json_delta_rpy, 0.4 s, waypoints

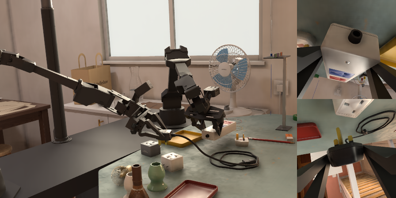R 435 -64 123, 77 35 -53, -42 91 0, 49. L 430 228 52, 3 57 -82, -100 2 -2, 55. Camera 1066 -839 424, -65 74 -19, 76 65 -6

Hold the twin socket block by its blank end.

{"right": {"position": {"x": -0.1, "y": -0.2, "z": -0.2}, "rotation": {"roll": -0.1, "pitch": 0.0, "yaw": 0.1}, "grip": 0.67}, "left": {"position": {"x": -9.7, "y": -26.5, "z": 3.3}, "rotation": {"roll": -0.2, "pitch": 0.0, "yaw": -9.0}, "grip": 0.76}}
